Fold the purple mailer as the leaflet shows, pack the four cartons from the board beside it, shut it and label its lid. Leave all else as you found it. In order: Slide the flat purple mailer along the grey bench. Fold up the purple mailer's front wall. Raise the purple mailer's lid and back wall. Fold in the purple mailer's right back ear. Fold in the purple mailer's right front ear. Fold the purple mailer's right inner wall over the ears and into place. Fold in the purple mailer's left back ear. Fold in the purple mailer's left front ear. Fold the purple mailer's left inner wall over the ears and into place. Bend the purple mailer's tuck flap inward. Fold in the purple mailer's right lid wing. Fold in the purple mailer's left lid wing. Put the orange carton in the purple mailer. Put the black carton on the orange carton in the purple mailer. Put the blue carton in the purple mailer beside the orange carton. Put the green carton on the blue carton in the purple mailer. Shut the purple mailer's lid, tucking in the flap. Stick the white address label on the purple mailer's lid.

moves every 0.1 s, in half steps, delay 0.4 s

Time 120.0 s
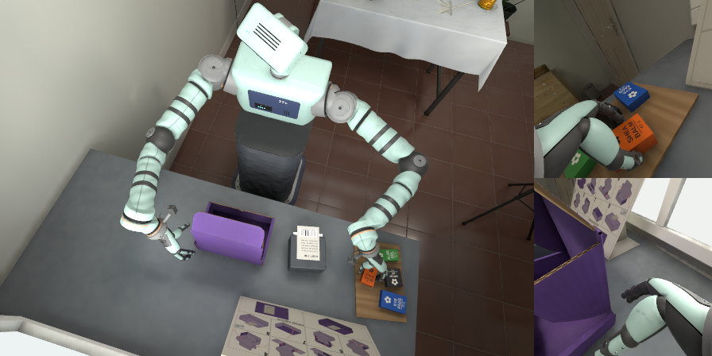C564 R453743307546580538520533408079t513493604i518584606m504585605e426715385 L605764284490595471409503542038t513487605i518437605m503437605e634710365

hold
L500494504
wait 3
L502454501
L496414505500502500500
L459412530500520500500
L418430555500542500500
L393452569500556500500
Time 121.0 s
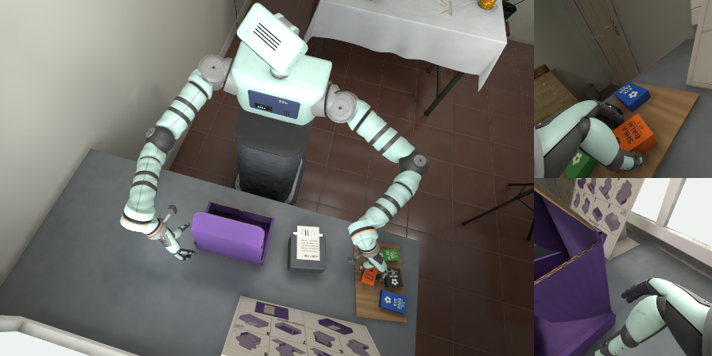C564 R453743307546580538520533408079t513493604i518584606m504585605e426715385 L605763284490595471409503542037t512488605i518438605m503437605e635710365

L383472572500560500500
L382482571500560500500
L382482569502558501500
L382484565502558501500
L382488565501556503500e469520469
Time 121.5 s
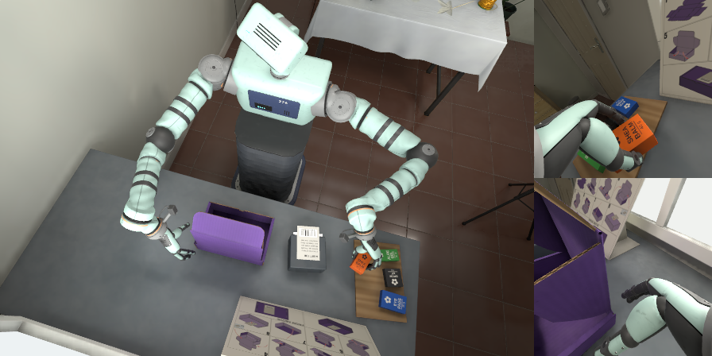C564 R453743308546580538520533408079t513493604i518584606m504585605e426715385 L590745294483595474423504564037t512488605i518438605m503437605e638700368

L378488563501554503500e458524459
L374488562499552502500
L373496555500550500500
L371498548502548501500
L367500546501544503500
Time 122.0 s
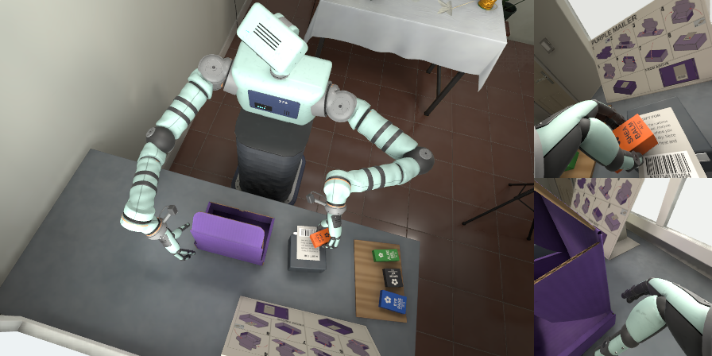C564 R453743307546580538520533408079t513493604i518584606m504585605e426715385 L558742312473595487467504594037t512488605i518438605m503437605e634703364

L364502543499536502500
L369506526499522502500
L371508507499510502500
L355496488499506502500
L345488474499506502500
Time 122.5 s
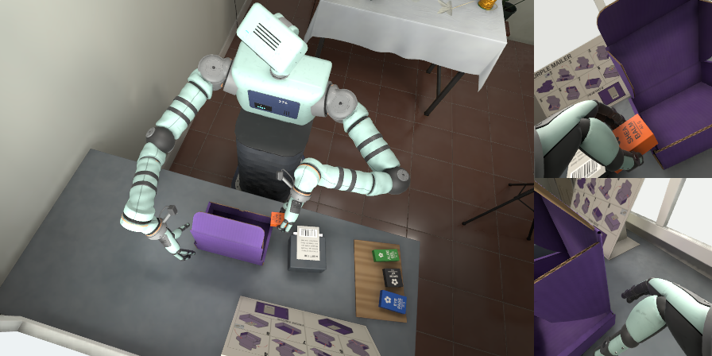C564 R453743307546580538520533408079t513493604i518584606m504585605e426715385 L524741325469595500511503599037t512488605i518438605m503437605e614712349

L389526478
L445572486
L484588492499500502500
L499584497
L499564502
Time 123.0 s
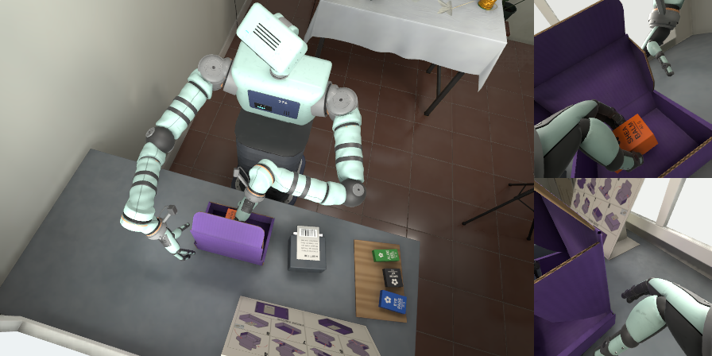C564 R453743307546580538520533408079t513493604i518584606m504585605e426715385 L486742325470595504523503597037t512488605i518438605m503437605e578716341

L499538502
L501518503
hold
hold
hold
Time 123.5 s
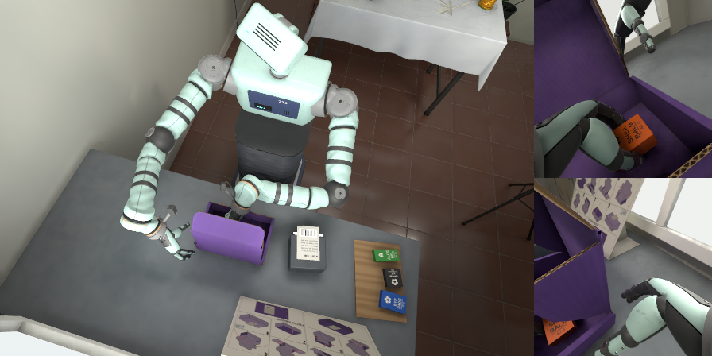C564 R453743307546580538520533408079t513493604i518584606m504585605e426715385 L478762322470595504524503597037t512488605i518438605m503437605e572728345

L501496503
hold
L503496503
L504496501
Lt502488498
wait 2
L501496503t500494500i500504500m500502500
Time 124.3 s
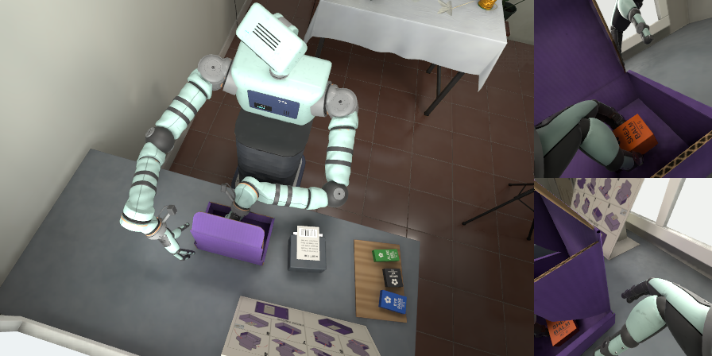C564 R453743308546580538520533408079t513493604i518584606m504585605e426715385 L478765323469595504524503597037t512488605i518438605m503437605e573729346

L501494503t499500500i500501500m500500501
L501492503t499501500i500499500m500499500
L501484503t500501500i500498500m500498500
L501458503t500502500i500498500m500498499
L503428503t500503500i500497500m500497500e497460486
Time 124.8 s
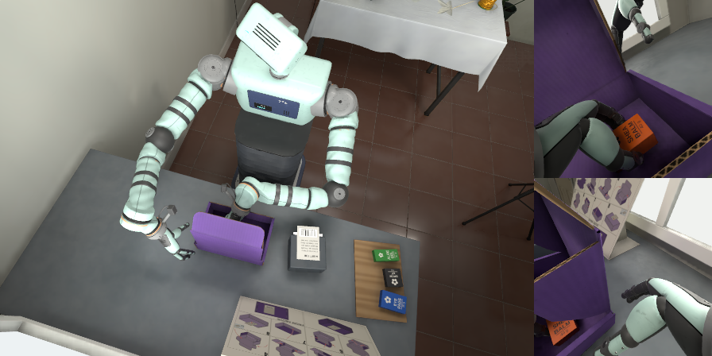C564 R453743307546580538520533408079t513493604i518584606m504585605e426715385 L479765322469595504524503597038t513488604i518437605m503437605e573729346

L514398509t500508500i500491500m500491500e504442482
L536388518t500512500i500486500m500486500e524440481
L591434532t500513500i500484500m500484500e578468491
L642488538
L654500528t500504500
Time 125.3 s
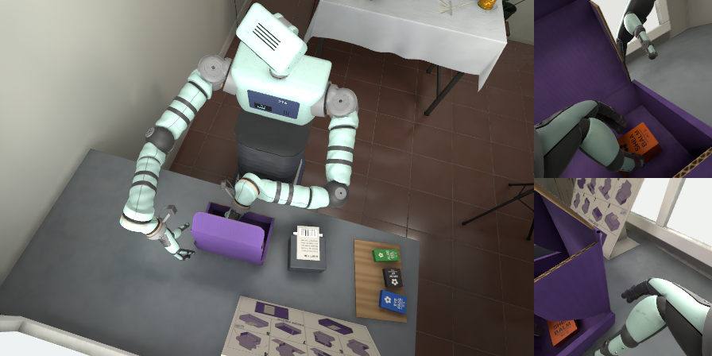C564 R453743307546580538520533408079t513493604i518584606m504585605e426715385 L478758323469595504524503597042t512490605i518435606m503435605e572725344

L643494511501498498500
L635490487502496494500
L634490467501494492500
L635494459501492492500
L633496458499492491500
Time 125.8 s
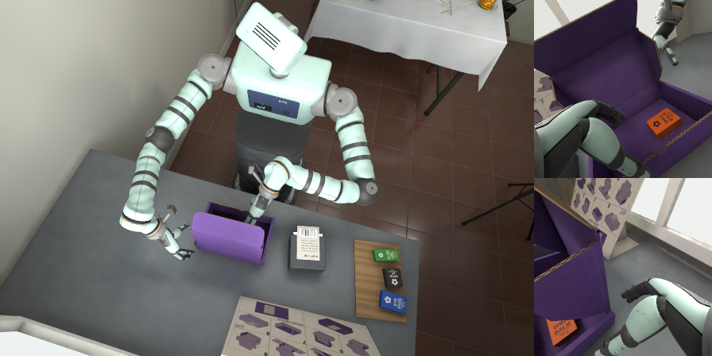C564 R453743308546580538520533408079t513493604i518584606m504585605e426715385 L505742329469595503524504597075t512505605i518417606m503417606e597717344

L632498455500492489500
L631500453500492489500
L629500452499492491500
L628500450499490491500
L626502449498490489500
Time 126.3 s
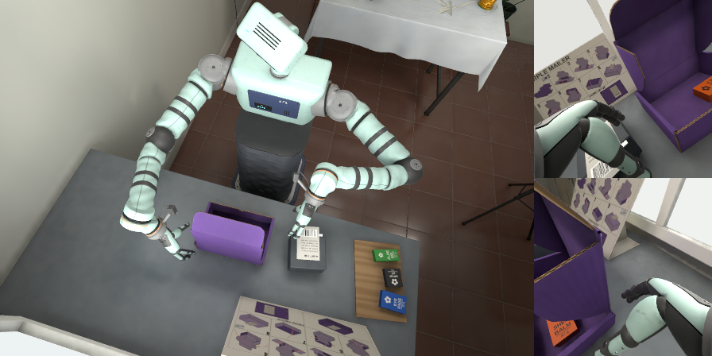C564 R453743307546580538520533408079t513493604i518584606m504585605e426715385 L541741321473596502518503598075t512505605i518417606m503417606e630707360

L627506447498490489500
L625508444498490489500
L624508444498490489500
L622510443498488489500
L621514440500488489500
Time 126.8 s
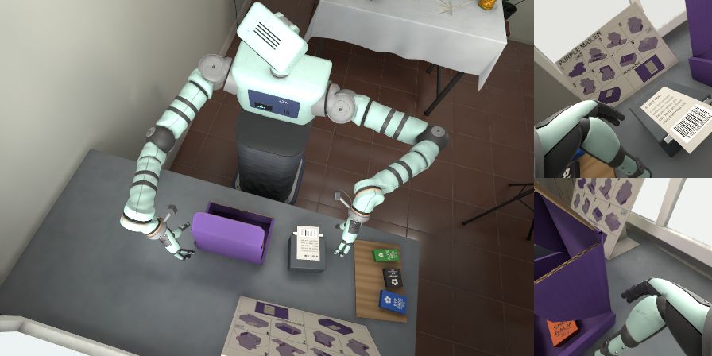C564 R453743308546580538520533408079t513493604i518584606m504585605e426715385 L577742307482598500511502599075t512505605i518417606m503417606e645691379

L619516438498488489500
L610518441498490489500
L564512466499494491500
L518504492
hold
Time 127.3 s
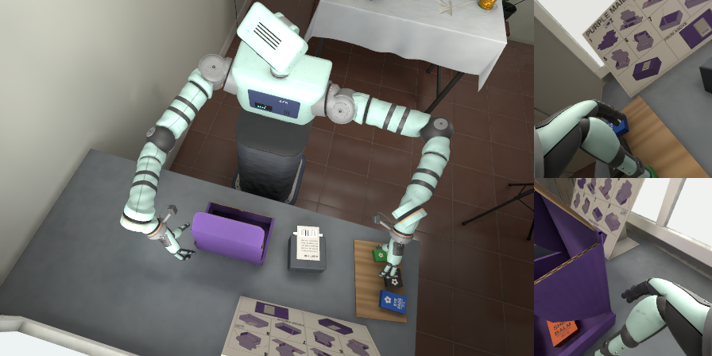C564 R453743307546580538520533408079t513493604i518584606m504585605e426715385 L612745291491600498501503600075t512505605i518417606m503417606e646689383

hold
hold
hold
L497498501
L496496500
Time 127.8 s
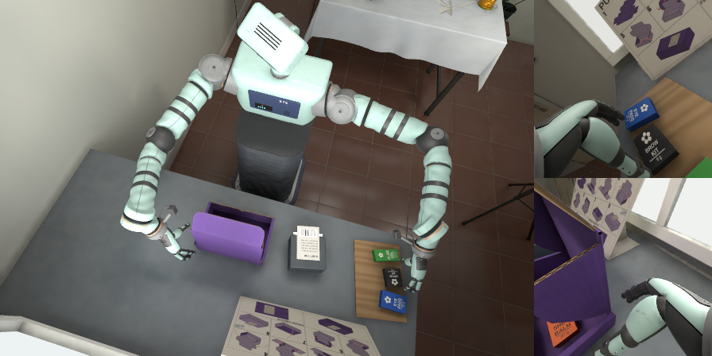C564 R453743307546580538520533408079t513493604i518584606m504585605e426715385 L628748282497600497496503600075t512505605i518417606m503417606e645695379

R499496504 L495496502
hold
hold
hold
L495528502500502500500
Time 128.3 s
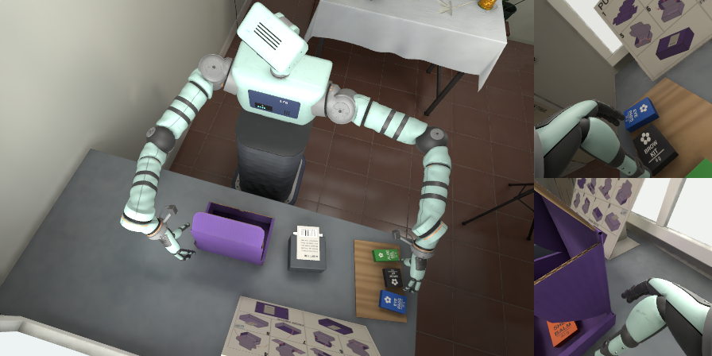C564 R453743307546580538520533408079t513493604i518584606m504585605e426715385 L627748282497600497496503600075t512505605i518417606m503417606e645695379

L491558501500504500500
L493558502500504500500
L497544503
L499528504
L499516504
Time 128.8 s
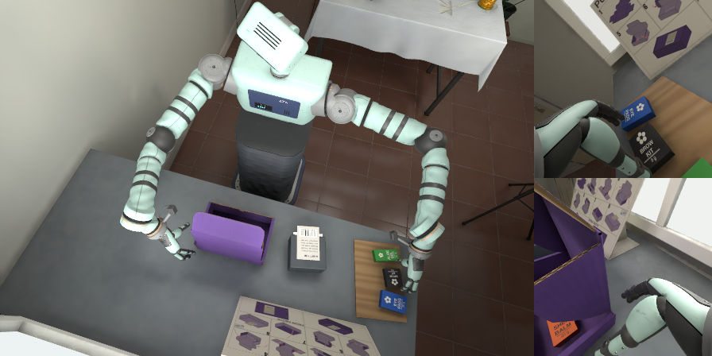C564 R453743307546580538520533408079t513493604i518584606m504585605e426715385 L627751282497600497497503600075t512505605i518417606m503417606e645697379

L499510504
L499506504
hold
L499498502
hold
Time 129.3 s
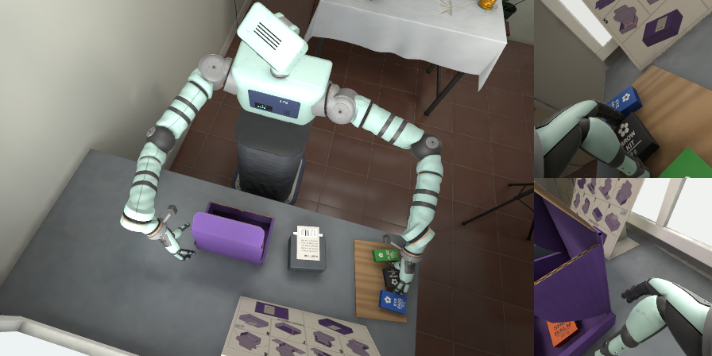C564 R453743307546580538520533408079t513493604i518584606m504585605e426715385 L626763282497600497499503600075t512505605i518417606m503417606e645703377

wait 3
L499494504
hold
L500494504
hold
hold
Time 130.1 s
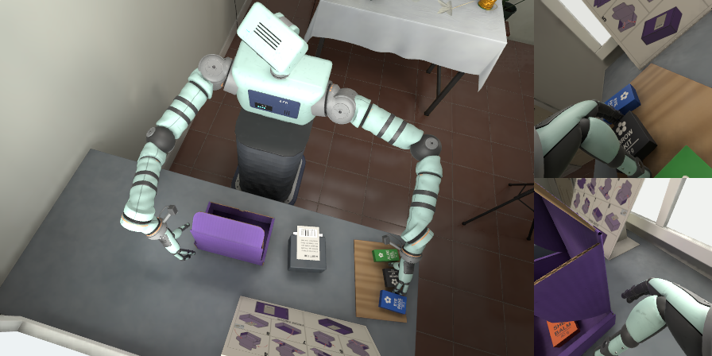C564 R453743307546580538520533408079t513493604i518584606m504585605e426715385 L626764282497600497499503600075t512505605i518417606m503417606e645704377

hold
Lt501496500i500504500m500504500
hold
Lm500504500
Lt500497500i500503500m500504500
Lt500497500i500504500m500504500
Lm500505500
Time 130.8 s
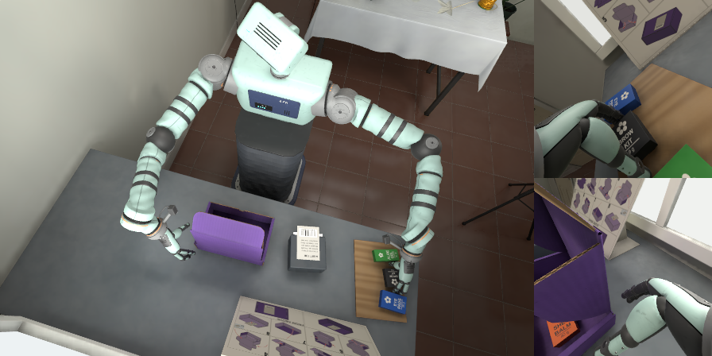C564 R453743307546580538520533408079t513493604i518584606m504585605e426715385 L626764282497600497499503600074t512504605i518418606m503417606e645703377

Lt500497500i500504500m500505500
Li500504500m500505500
Lt500497500m500505500
Li500504500m500502500
Lt500502500i500504500m500500499
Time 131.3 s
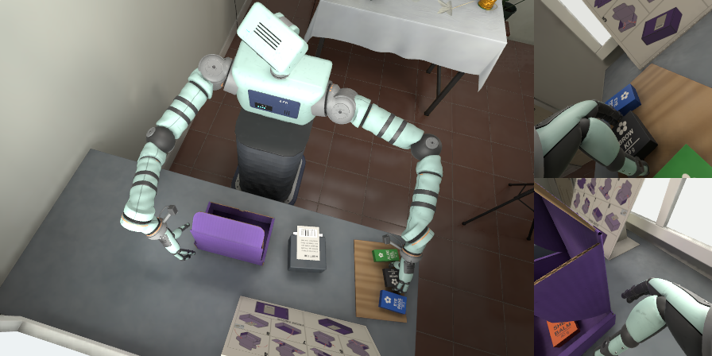C564 R453743307546580538520533408079t513493604i518584606m504585605e426715385 L626764282497600497499503600061t513499605i518424606m503425606e645703377

Li500499500
Lt500496500i500501500m500502500
Lt500491500i499503500m500503500
Lt500488500i499506500m500504500
Lm500505499
Li500507499m500506499
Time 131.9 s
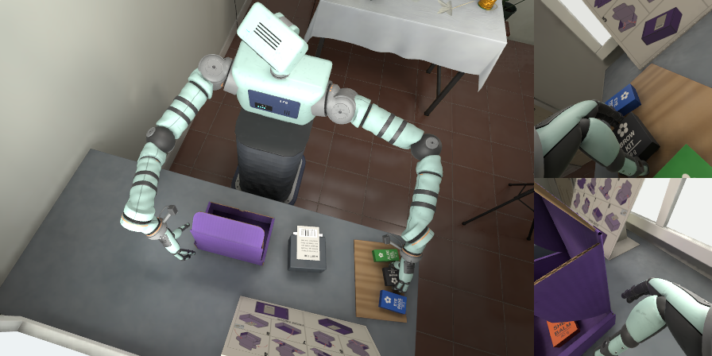C564 R453743307546580538520533408079t513493604i518584606m504585605e426715385 L626764282497600497499503600058t513499605i518429606m503428605e645703377

Lt500490500
hold
Li500506500
hold
L499472502
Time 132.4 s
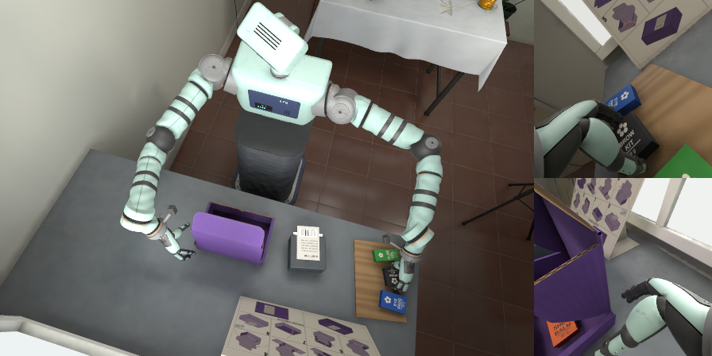C564 R453743307546580538520533408079t513493604i518584606m504585605e426715385 L626764282497600497499503600054t513496605i517429606m503429605e645703377

L502432501
L481414512
L441424531500504500500
L405444550500508500500
L378464563500510500500
L370476569499510502500
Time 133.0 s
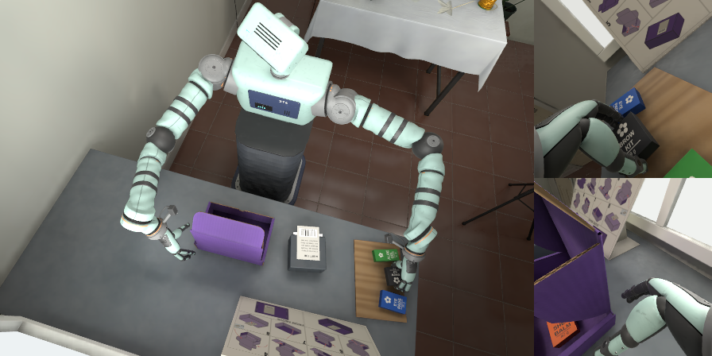C564 R453743307546580538520533408079t513493604i518584606m504585605e426715385 L626758282497600497499503600054t513496605i518430605m503430605e645700378

L374480564501508503500
L379482560502508501500
L378486559502510501500
L376488558499510502500
L376488558499508502500
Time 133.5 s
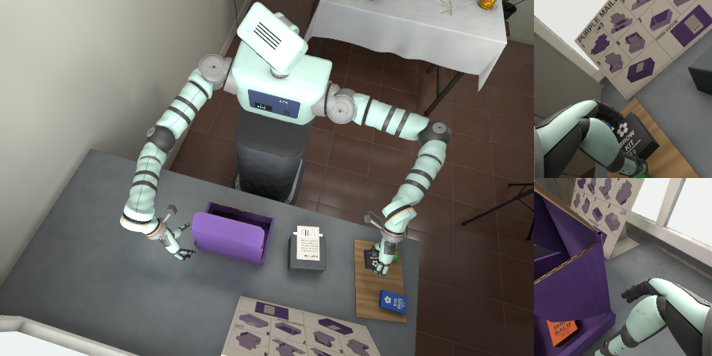C564 R453743307546580538520533408079t513493604i518584606m504585605e426715385 L601745295497600496505504600054t513496605i518430605m503430605e646691381

L376488556502508501500e442542427
L375490556502510501500
L375492554500510500500
L374494551500508500500
L373496549502506501500
